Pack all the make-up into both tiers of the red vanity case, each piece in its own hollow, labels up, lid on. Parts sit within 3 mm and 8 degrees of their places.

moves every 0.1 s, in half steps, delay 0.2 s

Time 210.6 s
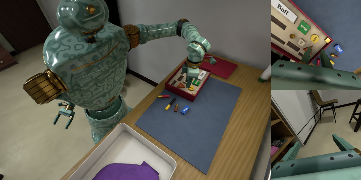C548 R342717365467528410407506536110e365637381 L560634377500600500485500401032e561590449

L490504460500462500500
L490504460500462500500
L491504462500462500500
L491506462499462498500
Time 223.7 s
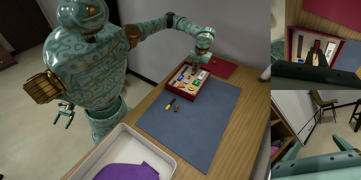C548 R342717365467528410407506536110e365637381 L582641413500600500578500438016e547588477

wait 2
L500504500
L500508500
L500514500
L499516498
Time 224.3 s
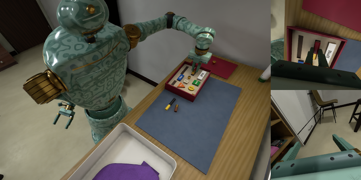C548 R342717365467528410407506536110e365637381 L582642413500600500578500437016e547588477

L499514498
L500508500
hold
L500500500
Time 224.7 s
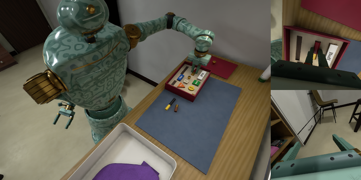C548 R342717365467528410407506536110e365637381 L582645413500600500578500437016e547589477

hold
hold
L498500501500500500513
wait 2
L500498500
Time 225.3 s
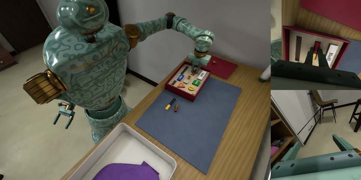C548 R342717365467528410407506536110e365637381 L582646413500600500578500437028e547589477

L500490500
L500476500
L495460496500498500500
L484444489
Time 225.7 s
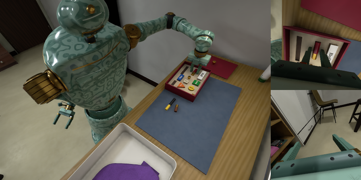C548 R342717365467528410407506536110e365637381 L582645413500600500578500438029e547589477

L463444475500496500500
L440458455500492500500
L426478441500490500500
L422492431500488500500e528512461
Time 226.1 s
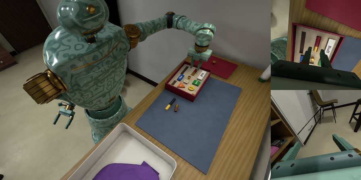C548 R342717365467528410407506536110e365637381 L578635411501600500579499439029e547588476

L424504425501488502500e536516445
L432510421501488502500
L437512415498490501500
L443512413498490501500
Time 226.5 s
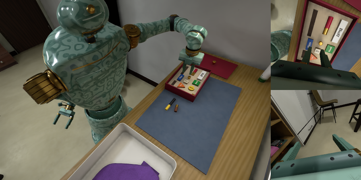C548 R342717365467528410407506536110e365637381 L561633395501600500584499447029e555592464

L450512409498488501500
L457514405500488500500
L464518404500490500500
L470524402498490501500
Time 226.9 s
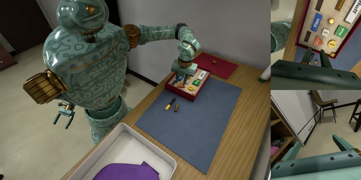C548 R342717365467528410407506536110e365637381 L551635379501600500588499453029e560597449

L477530411498490501500e503514412
L484538424498492501500e498512428
L493538448499494498500
L496534472
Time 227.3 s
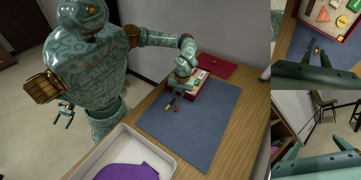C548 R342717365467528410407506536110e365637381 L544640359500600500592500460029e563601427

L500522490
hold
hold
hold
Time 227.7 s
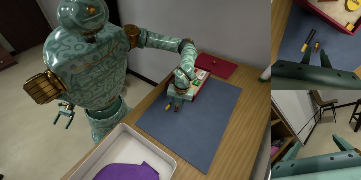C548 R342717365467528410407506536110e365637381 L543647352501600500593499462029e562604421

L500510503
L500520503
L501526502
L500524500
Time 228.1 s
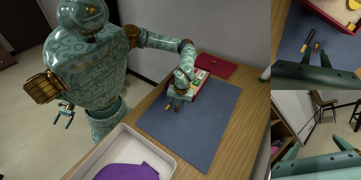C548 R342717365467528410407506536110e365637381 L543649352501600500593499462029e561605421

L500516500
hold
hold
hold
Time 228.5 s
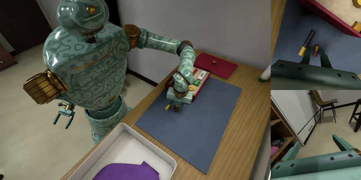C548 R342717365467528410407506536110e365637381 L543653352501600500593499462029e561607422

L498500501500498500481
hold
hold
L500498500500500500495
hold
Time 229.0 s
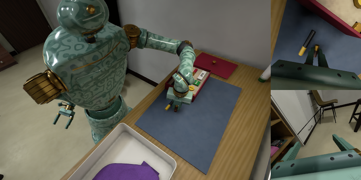C548 R342717365467528410407506536110e365637381 L543653352501600500593499463014e561608422

L500498500500500500495
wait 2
L500486500
L500470503500502500500
L502448519500504500500
L503434540500508500500
L504436568500512500500
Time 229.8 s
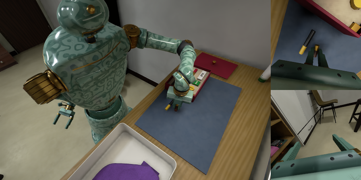C548 R342717365467528410407506536110e365637381 L543649352501600500593499462014e562604423

L506450586501518502500
L507468598501520502500
L507478601501520502500
L506488604503520500500
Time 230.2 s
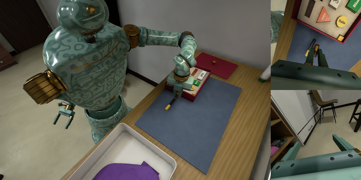C548 R342717365467528410407506536110e365637381 L544638364501600499589499455014e563598433

L507498601502520499500
L505514582500516500500
L504528560501512502500
L502532532
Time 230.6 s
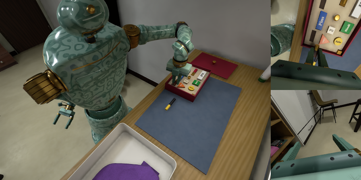C548 R342717365467528410407506536110e365637381 L546635385501600499582499442014e559594455

L501526512
L500514503
hold
hold
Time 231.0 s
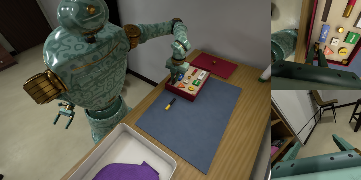C548 R342717365467528410407506536110e365637381 L546641393500600500578500438014e554593465

hold
L500504497
L500508497
L500514500
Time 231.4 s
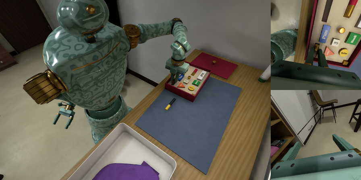C548 R342717365467528410407506536110e365637381 L546642393500600500579500438014e554594465

L500516500
L500514500
L500508500
hold
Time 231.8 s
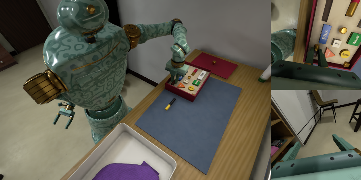C548 R342717365467528410407506536110e365637381 L547645393500600500579500438014e554595465

hold
hold
L500500500500502500514
hold
hold
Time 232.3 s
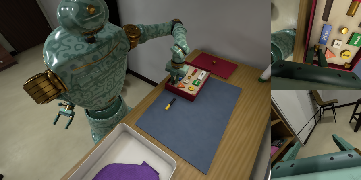C548 R342717365467528410407506536110e365637381 L547645393500600500578500438016e554595465

hold
L497490500
L497476500
L497460490
L491450472
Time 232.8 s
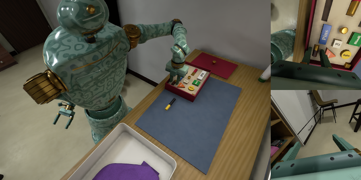C548 R342717365467528410407506536110e365637381 L547645393500600500578500438028e554595465

L484458444
L477482417500502500500
L471508404500504500500
L470524399
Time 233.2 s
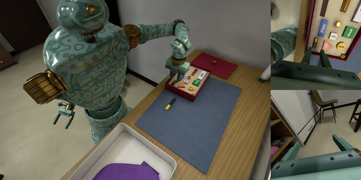C548 R342717365467528410407506536110e365637381 L545636387500600500578500438028e558594457

L472534408
L476540423499502498500
L482540443
L491534469
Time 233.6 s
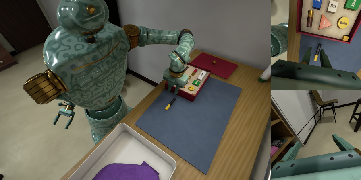C548 R342717365467528410407506536110e365637381 L538641365500600500577500436028e563601430

L497522487498500501500
hold
hold
hold
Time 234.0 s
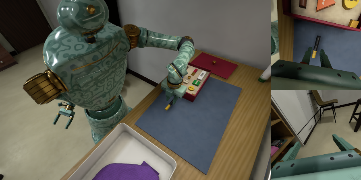C548 R342717365467528410407506536110e365637381 L537647359500600500576500435028e562604426

L500510500
L500520500
L500526500
L500526503
